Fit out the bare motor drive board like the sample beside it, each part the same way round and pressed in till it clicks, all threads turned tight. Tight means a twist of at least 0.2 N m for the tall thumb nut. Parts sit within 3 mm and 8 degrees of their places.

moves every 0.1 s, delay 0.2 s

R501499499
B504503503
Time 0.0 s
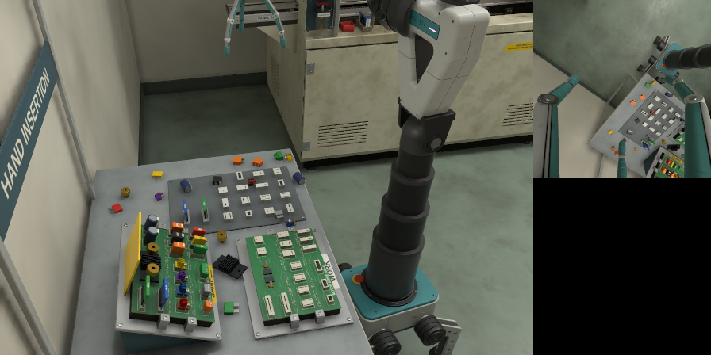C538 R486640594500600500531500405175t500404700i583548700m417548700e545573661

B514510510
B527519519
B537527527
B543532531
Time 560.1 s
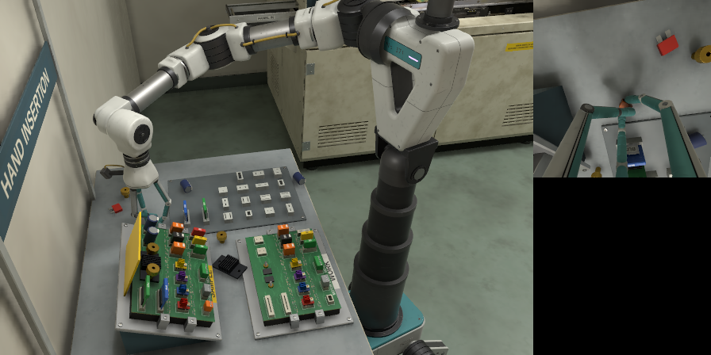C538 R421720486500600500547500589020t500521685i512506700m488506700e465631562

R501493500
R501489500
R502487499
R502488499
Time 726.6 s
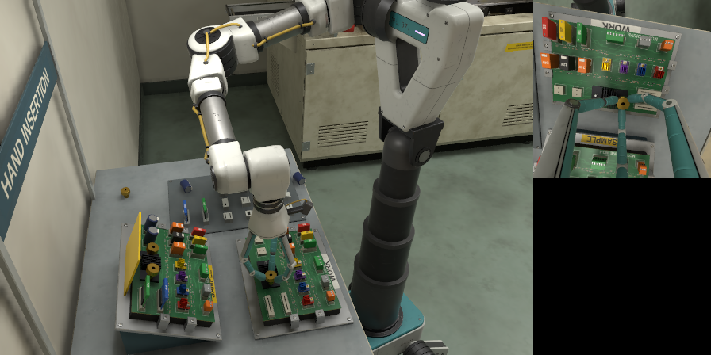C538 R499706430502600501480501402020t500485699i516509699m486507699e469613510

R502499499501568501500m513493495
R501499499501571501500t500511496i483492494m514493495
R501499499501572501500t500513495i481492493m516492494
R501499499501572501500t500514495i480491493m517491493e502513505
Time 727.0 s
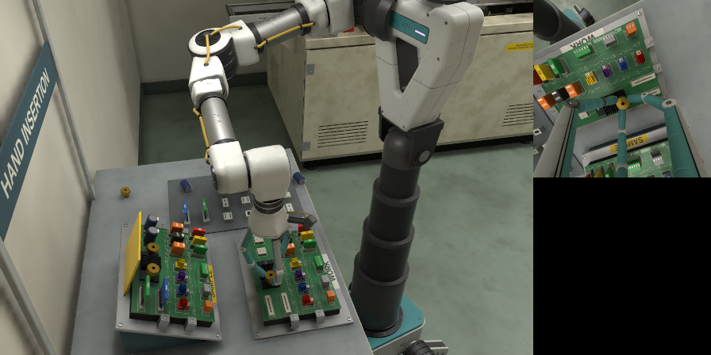C538 R499706430501600501426502433020t500485699i516508699m487508699e469614511

R500499499501572501500
R500498499501572501500i481491493
R500499500501572501500m518492493
R500499500501572501500
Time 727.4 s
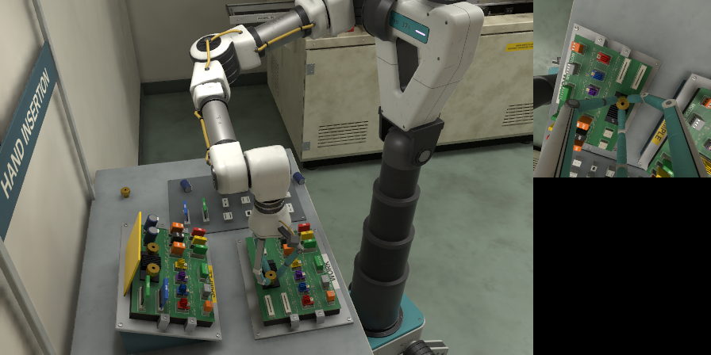C538 R500706430502600501400502495020t500485699i515508699m486507699e470618512

R500499500501572501500
R499499500501572502500
R499499500501572502500
R499499500501572501500
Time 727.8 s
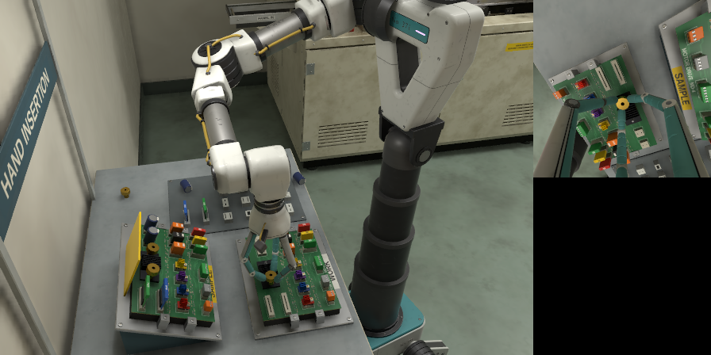C538 R500706430502600501433501575020t500485699i515508699m486507699e470621513

R499499501501572501500
R500498501501572501500
R500499501501572501500
R500499501501572501500m519493493
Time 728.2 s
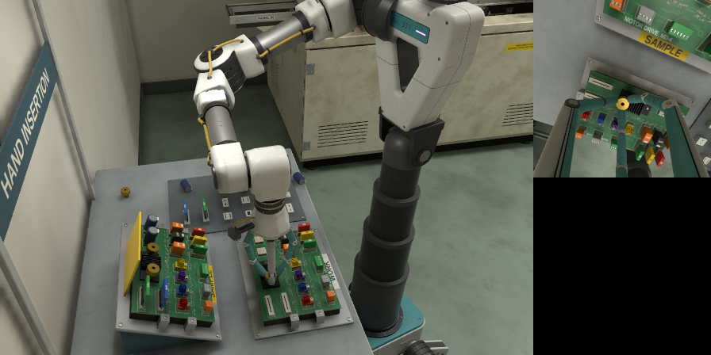C538 R500706429501600500506500600020t500485699i515509699m486507699e471625514

R500499501501572501500
R500499501502572501500
R501499502502572500500
R501499502501572500500
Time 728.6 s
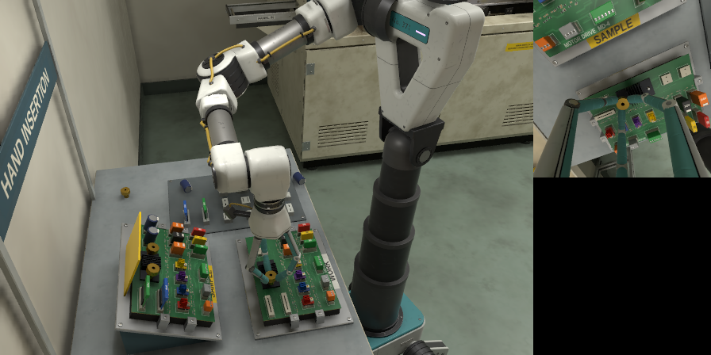C538 R499706429501600500575499566020t500485699i515509699m486507699e473629515

R501498502501572501500
R502499501501572501500e510521502
R502499501502572501500t500512496i482489493m520493493
R502499501501572500500
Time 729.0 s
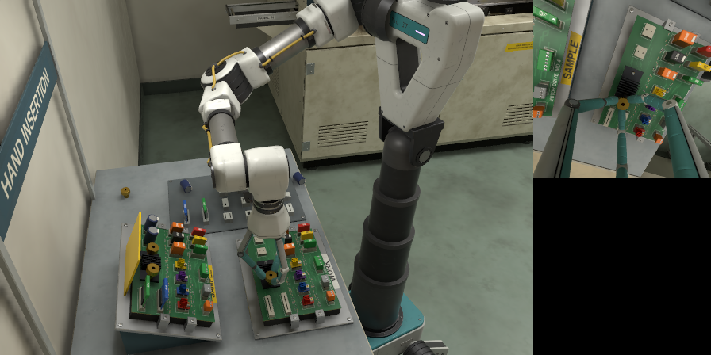C538 R499706429501600500600499493019t500486699i515509699m486508699e475634515

R502499500501569500500
R502499500501550501500
R502498500501529501500
Ri481491493m519491493
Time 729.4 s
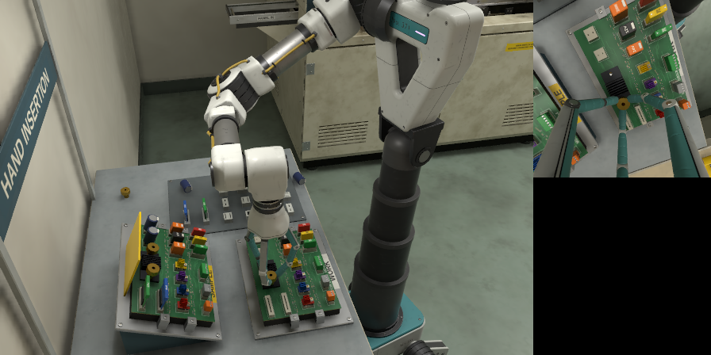C538 R499706430502600501566499425020t500486698i516509699m487509699e478641516

R502498500500504500500
hold
hold
Rt500506499i490495497m510496497
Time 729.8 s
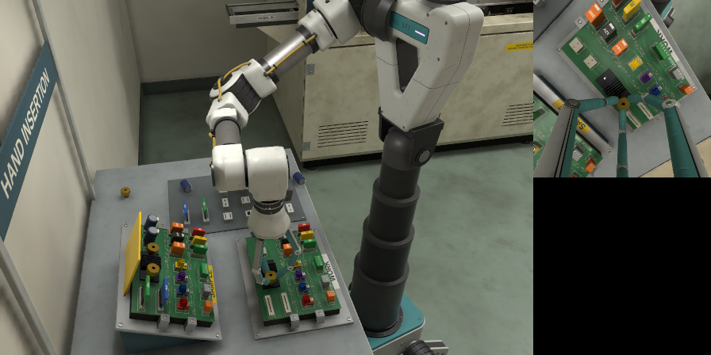C538 R499706430501600501553500415020t500486698i516509699m486509699e480643516

Rt500499500i500499500m501500500
Ri501500500m499501500
Rt500499500i501501500m499501500
Rt500498500i502501500m499501500
Rt500498500i502501500m499501500
Rt500497499i503501499m497502499
Ri501501500
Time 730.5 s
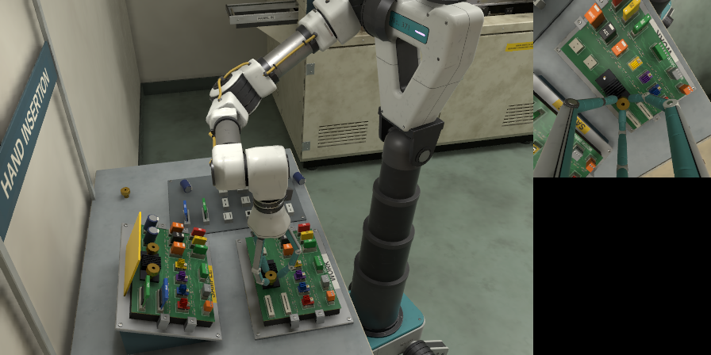C538 R499706430501600501553500415025t500483699i518510700m484510700e480643516

Rt500497500
Rm499500500
R501500499500488500500t500498501
R501500499500467500500
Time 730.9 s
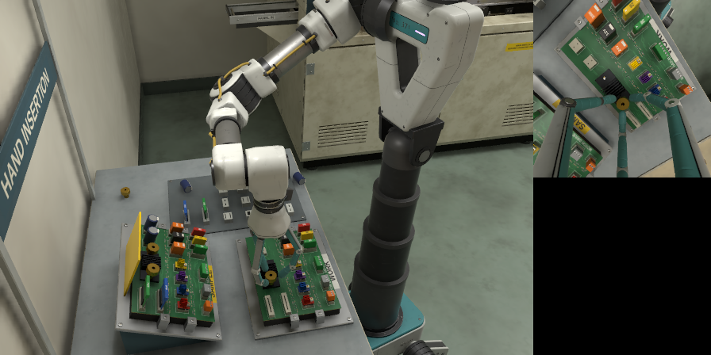C538 R499706430501600501553500415031t500479698i520511700m481512699e480643516

R501499500500447500500
R501499500499435500500
R501499500499431499500
R502499500499429499500
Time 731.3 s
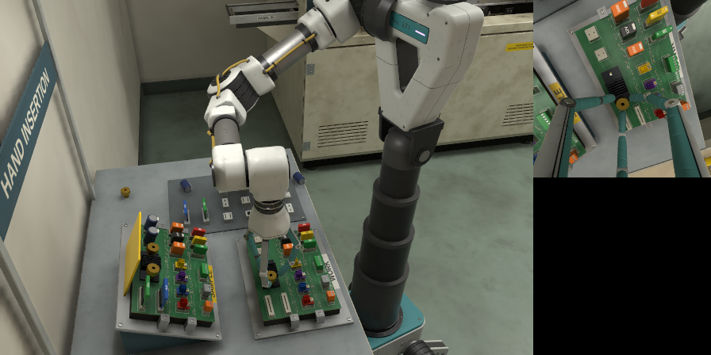C538 R499706430501600501579500439032t500478699i519511700m481512699e478641515

R502499500499428499500
R502499500499428500500
R501499499499428500500
R501499499499428500500
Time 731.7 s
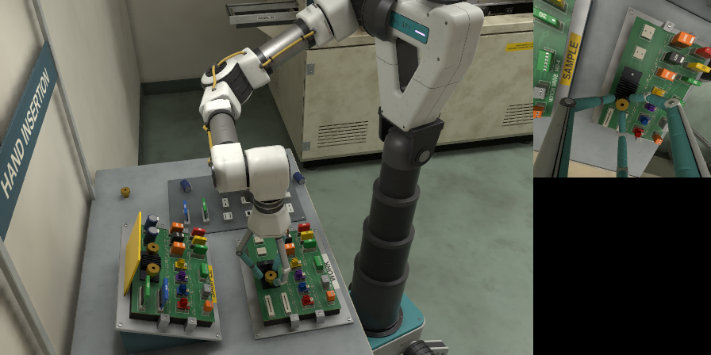C538 R499706430501600501600499503032t500478699i519511700m481511699e475635515

R501500499500428500500
R501499500500428499500
R502499500500428499500
R502499500499428499500
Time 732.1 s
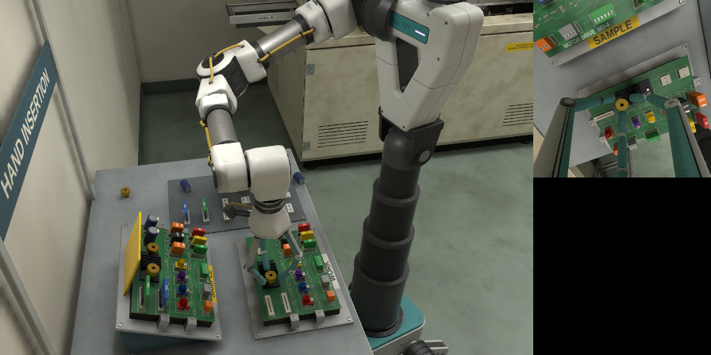C538 R499706430501600501561499580032t500478699i519511700m481511699e473629514

R502499500499428499500
R501499500499429499500
R501499500499429499500
R501499499499428500500
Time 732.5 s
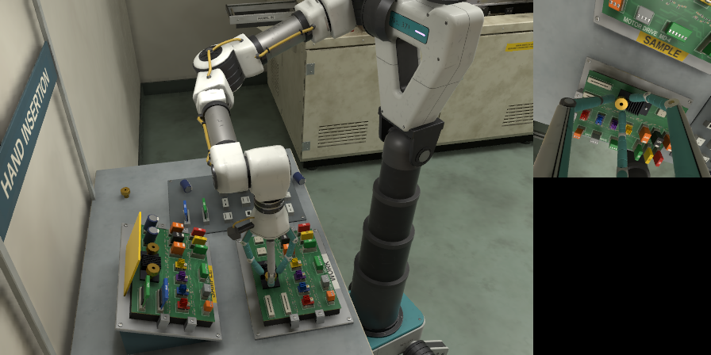C538 R499706430501600501486499599032t500478699i519511700m481511699e471624513

R501499499499428500500
R502499499499428500500
R501499499499428499500
R502499500499428499500
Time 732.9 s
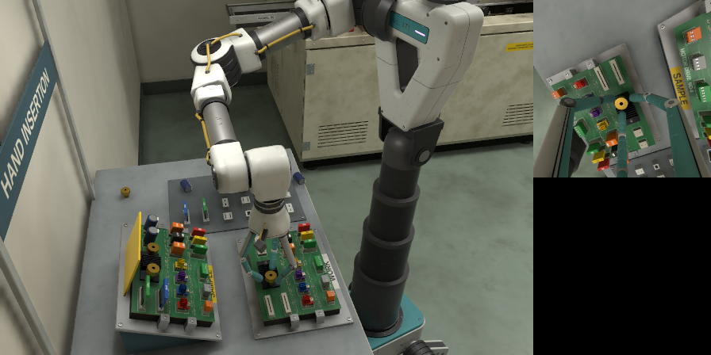C538 R499706430501600501420500560032t500478699i519511700m481511699e470620512

R501499500500428499500
R501499500499428499500
R501499500500428500500
R501499499499428500500
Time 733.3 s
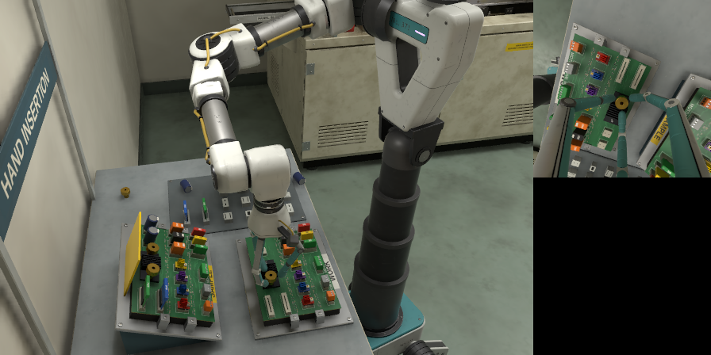C538 R499706430501600501401501485032t500478699i519511700m481511699e469617512

R501499499499428500500
R502499500499428499500
R501499500500440499500
R501499500500461500500
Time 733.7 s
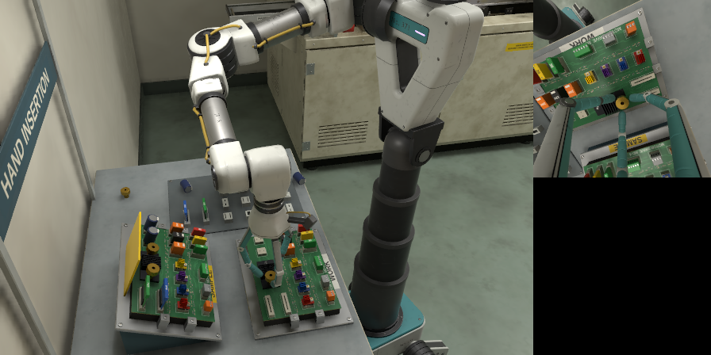C538 R499706430501600500441501419032t500478699i519511700m481511699e469614511

R501499499500481500500
hold
hold
hold
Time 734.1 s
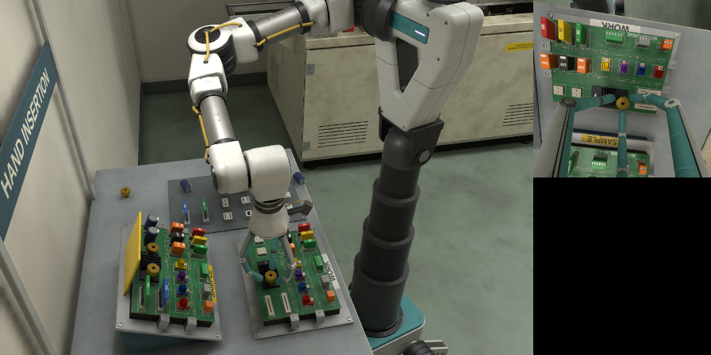C538 R499706430501600501481501402032t500478699i519511700m481511699e469612510

Rt500502500i497498499m502499500
Rt500504500i495497499m504498500
Rt500504500i495497500
Rt500504500i496498500m503498500
Rt500504500i501500500m503498500
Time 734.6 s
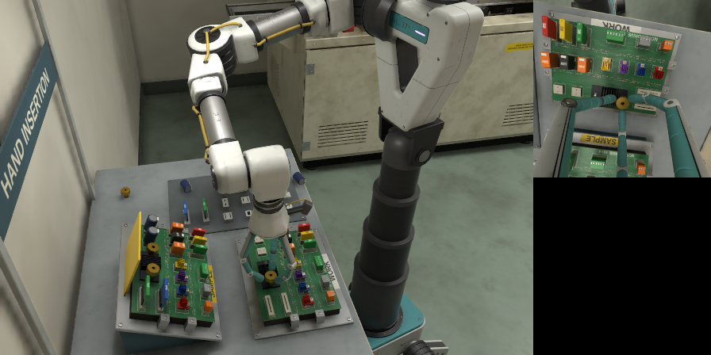C538 R499706430501600501482501402026t500481699i516510699m483510699e469612510

Rt500500501m503498500
R501500500t500499500m504498500
Rt500505498i493496498m505497498
Rt500510497i487492496m510494496
Rt500509497i488493496
R501499500500504500500t500509497i487493496m511493496
R501499500500522500500
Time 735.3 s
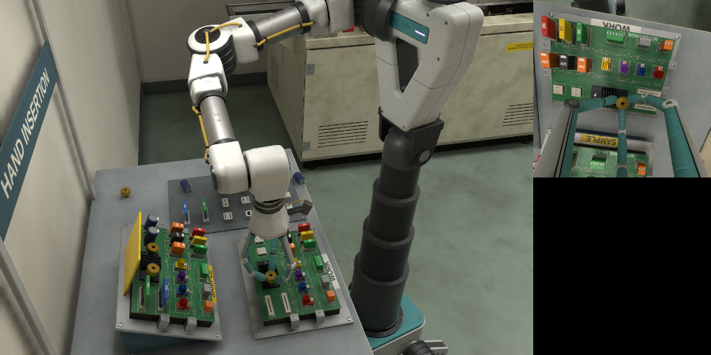C538 R499706430501600501482501402020t500484699i515509699m487508699e469612510

R501499500501543501500
R501499500501560501500
R501499499501568501500i486493495m511492495
R501499499501571501500e501511505
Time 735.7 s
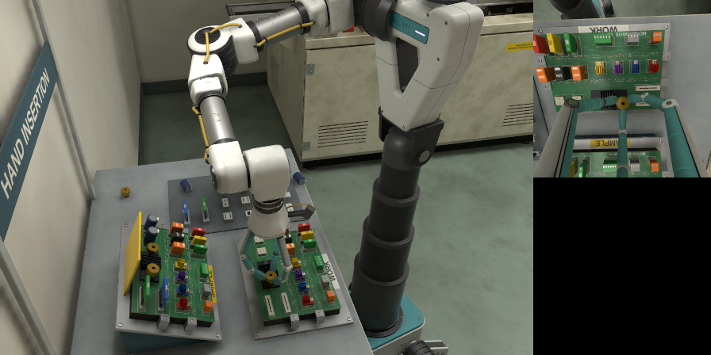C538 R499706430501600501456501410020t500484699i516509699m487509699e469613511

R501499500501572501500t500510497i485493495
R501499500501572501500
R501499499501572501500t500511497m512492496
R501499499501572501500t500512496i484493494m513492495
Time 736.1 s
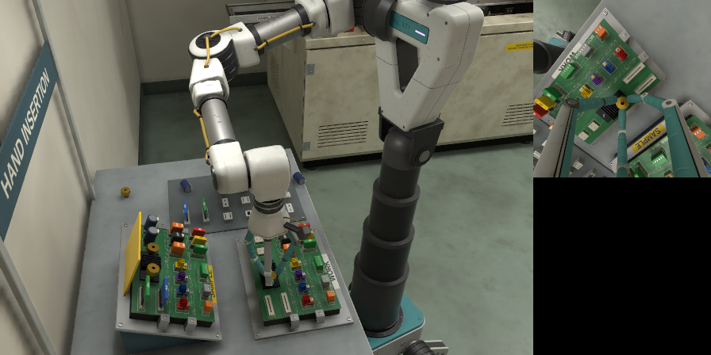C538 R499706430501600501406502466020t500484699i515508699m487508699e469616511

R501499499501572501500t500513496i482492494m515491494
R501499500501572501500t500514496
R501499500501572501500
R500499500501572501500
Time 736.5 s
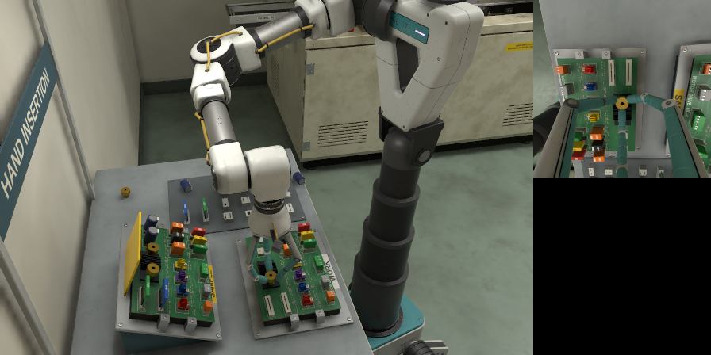C538 R499706430501600501410501543019t500484699i514508699m487507699e470619512

R500499500501572501500
R500499500501572501500
R500499500501572501500
R500499500501572501500e505516504
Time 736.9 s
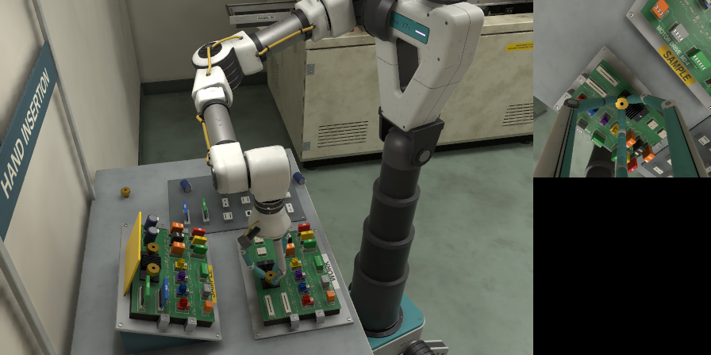C538 R499706430502600501467500595019t500484699i514508699m486507699e471622513

R500499500501572501500
R501499500501572501500i485491494m518491493
R501499501501572501500
R501499501501572501500
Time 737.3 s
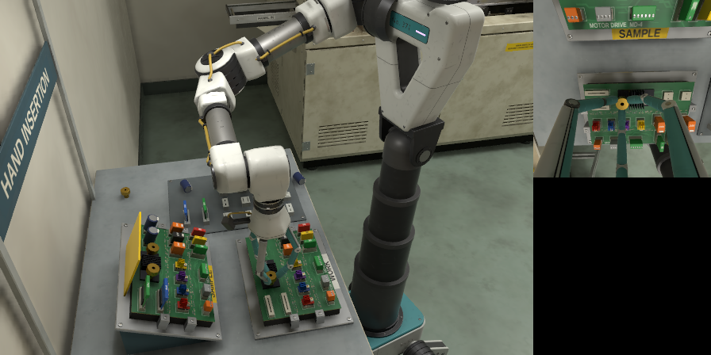C538 R499706430502600501535499594019t500484699i513509699m486508699e472627514

R501499501501572501500
R501499501502572501500
R501499501502572501500
R501499501501572500500t499512496m516491494
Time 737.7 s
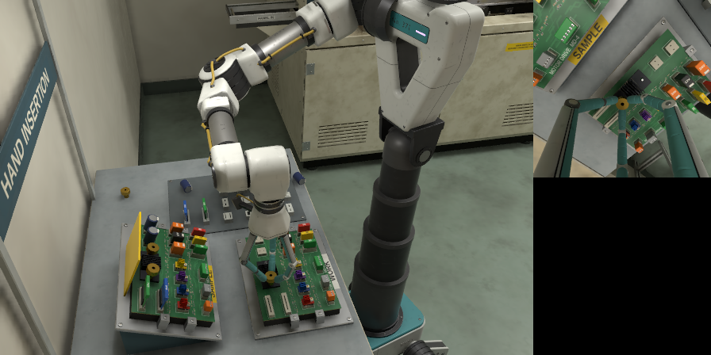C538 R499706429501600500595499531019t500485699i514509699m486508699e474632515

R501499501501572501500
R501499501501572501500t499511496i483490493m517490493
R502499500501569501500
R502499500501550500500
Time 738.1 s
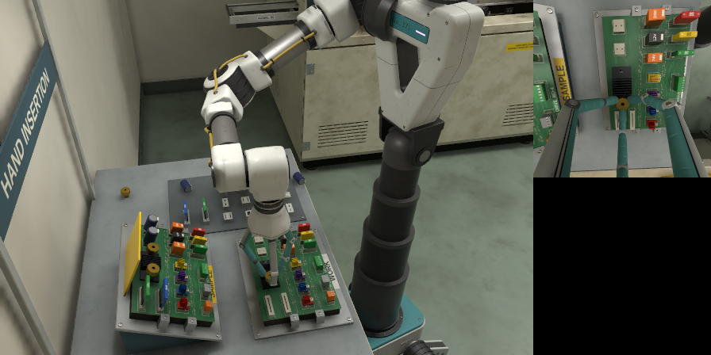C538 R499706430501600501589499454019t500485699i514509699m486509699e476637516

R502499500500529500500
R501499500
hold
hold
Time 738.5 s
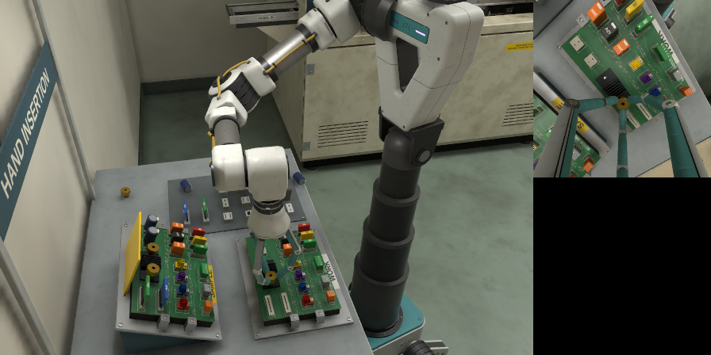C538 R499706430501600501554500416019t500485699i515509699m487509699e479642516

hold
Rt500506498i491495497m509494497
Rt500499500i499500500m500500501
Ri501500500m499500500
Rt500498500i501501500m499501500
Rt500498500i501501500m498501499
Rt500497500i502501500
Rt500497500i503501500m497501500
Ri502501500
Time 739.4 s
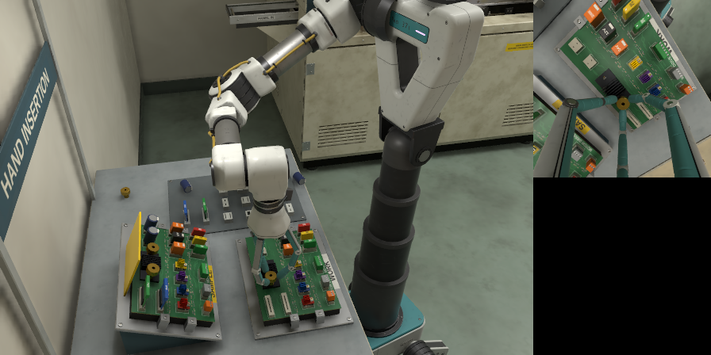C538 R499706430501600500552500415025t500482699i517511700m484511699e479642516

Rt500498500m497501500
Rm498500500
R502499500500488500500t500498501
R502499500500467500500
R501499500500447500500
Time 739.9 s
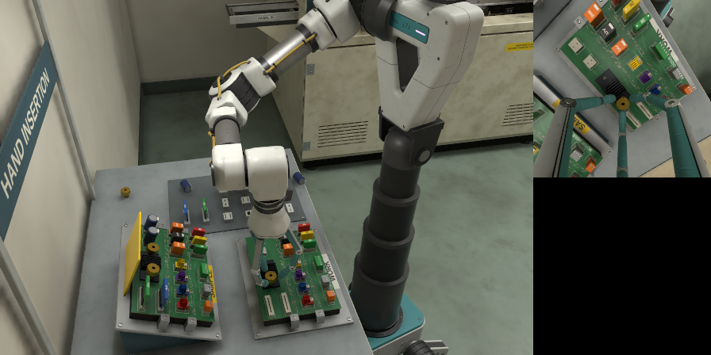C538 R499706430501600500552500415031t500479699i519512700m481512699e479642516

R501499499500435500500
R501499499499430500500
R501499499499429499500
R501499500499428499500
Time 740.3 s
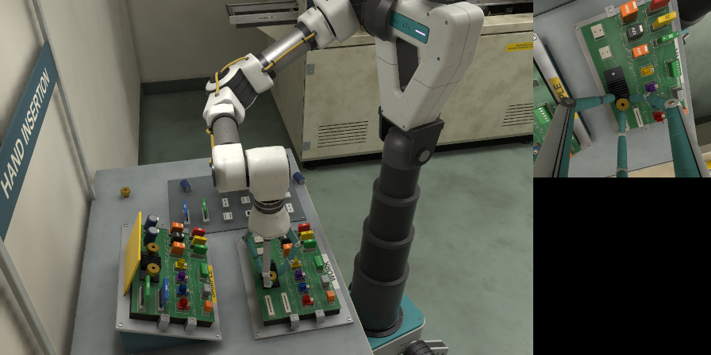C538 R499706430501600501585500447032t500477700i519512700m481511699e477638515

R501499499499428499500
R502499500499428500500
R502499499499428500500
R502499500499428500500
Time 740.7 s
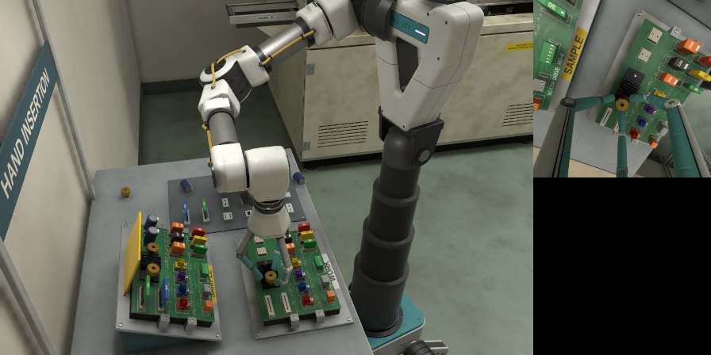C538 R499706430501600501597499523032t500477700i519512700m481511699e474632515

R501499500500428500500
R501499500500428499500
R501499499499428499500
R501499499499428499500
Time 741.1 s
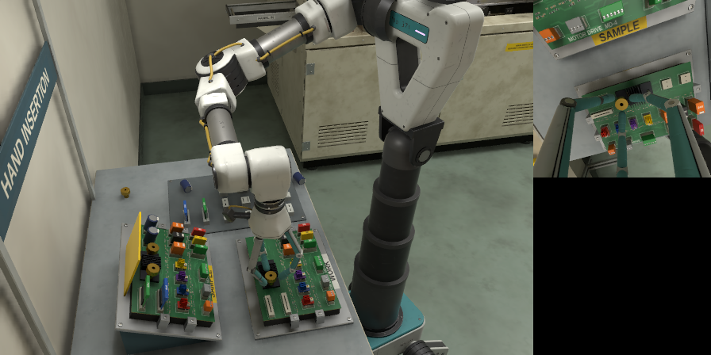C538 R499706430501600501552499585032t500477700i519512700m481511699e472627514

R501499500499428499500
R501499500499428500500
R501499500499428500500e497492499
R502499500499428500500
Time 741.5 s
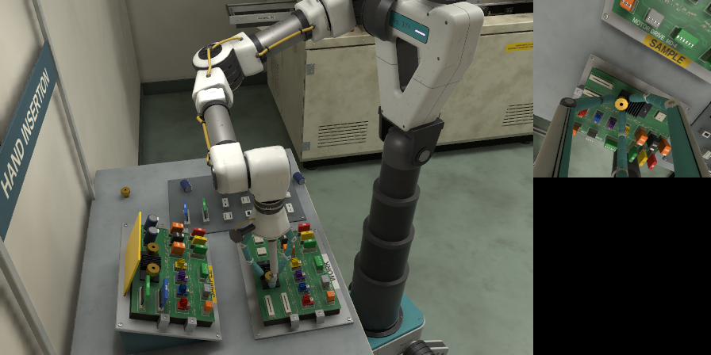C538 R499706430501600501476499597032t500477700i519512700m481511699e471623513

R502499500499428499500
R501499499499428499500
R501499499500428499500
R501499499500428500500
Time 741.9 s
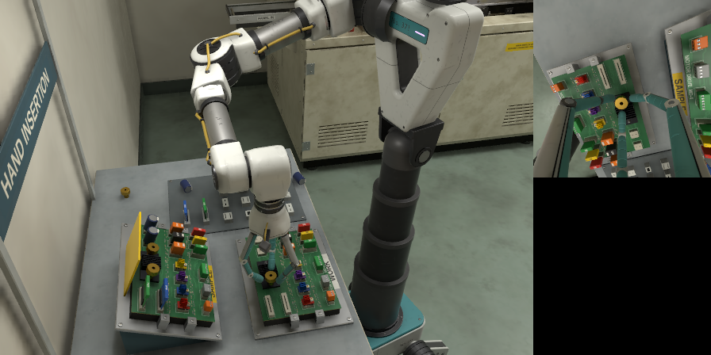C538 R499706430501600501419500559032t500477700i519512700m481511699e470620513

R501499499499428500500
R502500500499428499500
R502499500499428499500
R501499500499428499500
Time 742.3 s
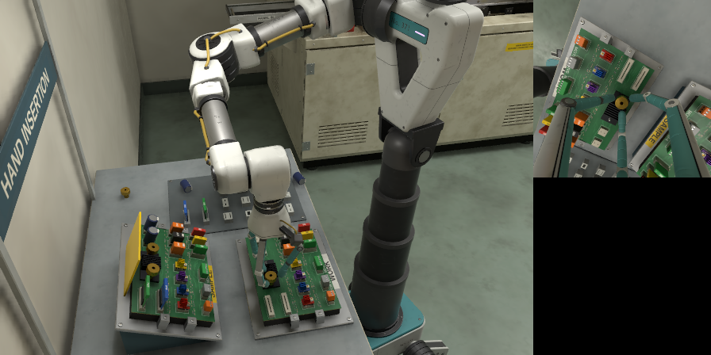C538 R499706430501600501403501474032t500477700i519512700m481511699e469616511

R501499500499428500500
R501499500500440500500
R501499499500461500500
hold
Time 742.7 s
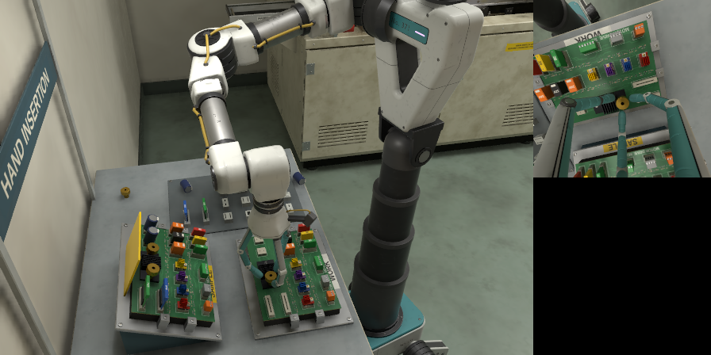C538 R499706430502600500442501419032t500477700i519512700m481511699e469614511

hold
hold
hold
R502499500t500504500i497498500m502499501
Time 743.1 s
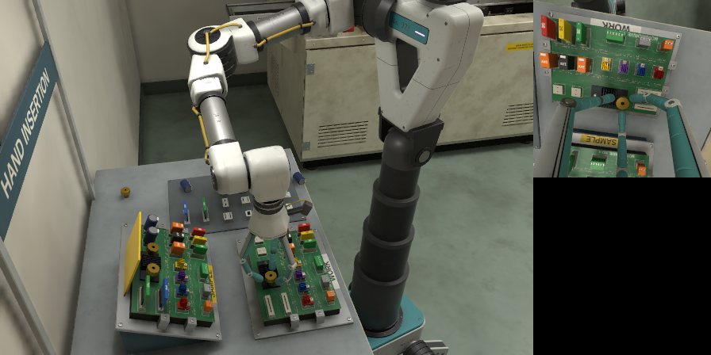C538 R499706430501600501482501402032t500477700i519512700m481511699e469613510

Rt500506500i495497500m504498501
Rt500506500m504498500
R501499500t500506500i495497500m505497500
Rt500501500i500499500m505497500
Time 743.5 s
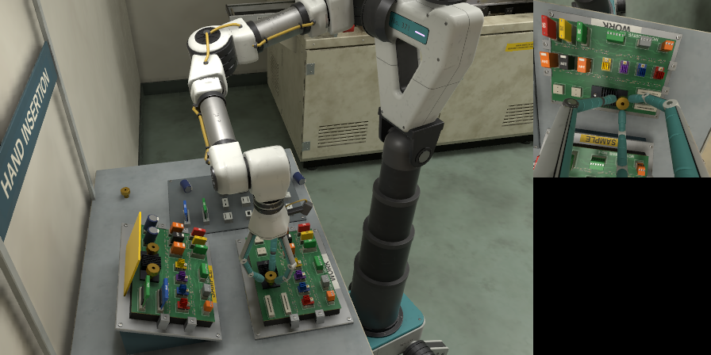C538 R499706430501600501482501402025t500482700i516510700m483510700e469613510

Rt500502499i498498499m501499499
Rt500507498i491494497m507496497
Rt500512496i485491494m512493495
R501499500500503500500
R501499500500522500500
R501499499500543501500i485492495
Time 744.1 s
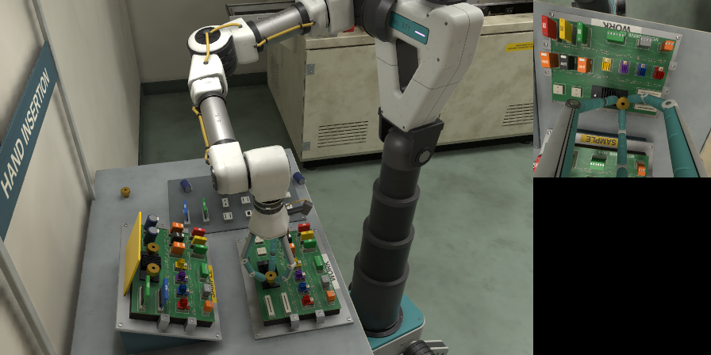C538 R499706430501600501482501402020t500485699i515509700m486508699e469613510

R501499499501560501500
R501499499501568501500
R501499499501571501500i484492494m512492495
R501499499501572501500t500513496i483492494m514492495
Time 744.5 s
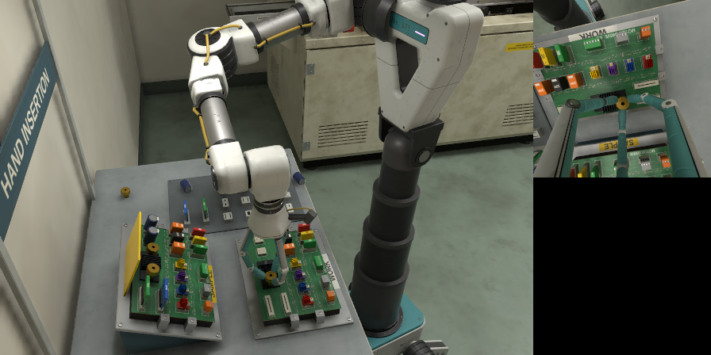C538 R499706430501600501441501419020t500485699i515509700m486508699e469614511

R501499500501572501500t500514495i481491493m516491494
R500499500501572501500t500515495i481490493
R500499500501572501500m517490493
R500499500501572501500
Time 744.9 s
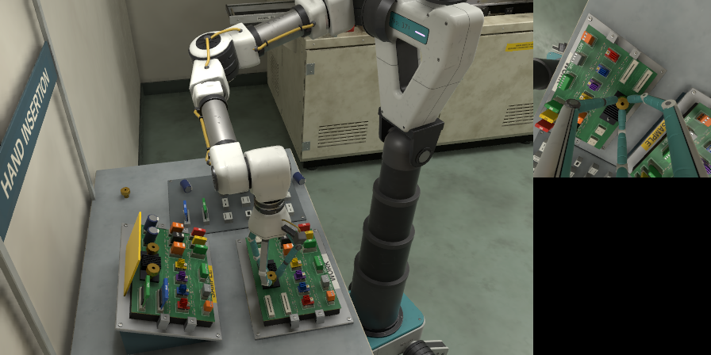C538 R499706430501600501401501485020t500484699i515509700m486508699e469616511

R500499500501572501500
R500499500501572501500
R500499500501572501500
R500499500501573501500e504515504
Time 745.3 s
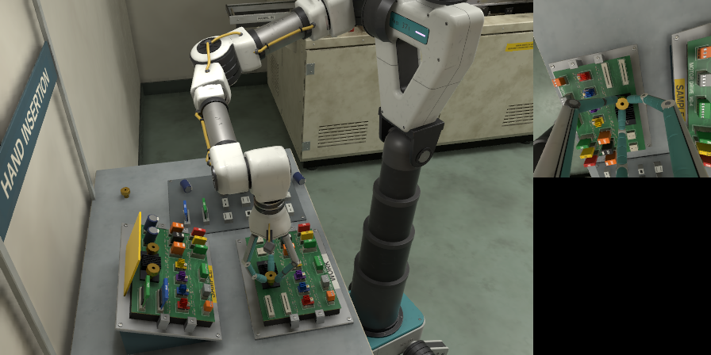C538 R500706430501600501414501551019t500484699i514508700m486508699e470619512

R500499500501573501500
R500499501501572501500
R500499501501572501500
R501499501501572501500
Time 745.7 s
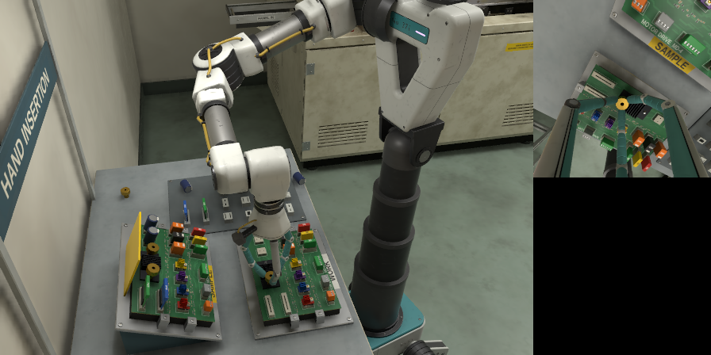C538 R499706429501600501487500599019t500484699i514509700m485507699e471623513

R501499501501572501500
R501499501501572501500i484489493m519492493
R501499501501572501500
R501499501502572500500
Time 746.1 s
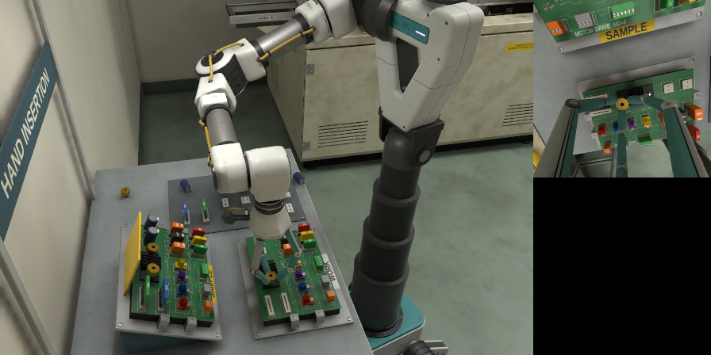C538 R499706430501600500561499579019t500485699i513509700m485507699e472628514

R501499501502572500500
R501499501501572500500
R501499501501572501500
R502499500501572501500
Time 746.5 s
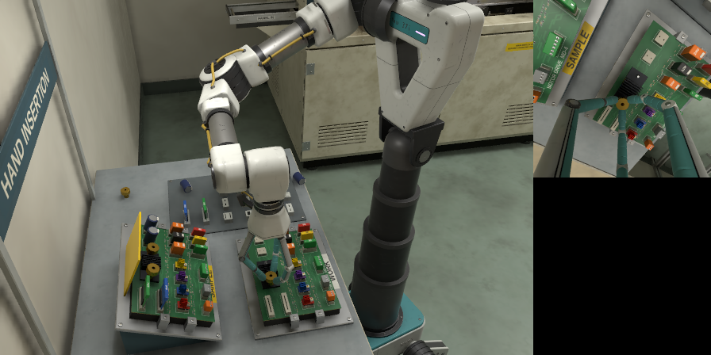C538 R499706430502600501599498512019t500485699i514509700m486509699e474633515

R502499500501572501500t500513496i483488493m518489493
R502499500501569501500
R502499500501551500500t500509497i488491495m512492495
Ri487491495
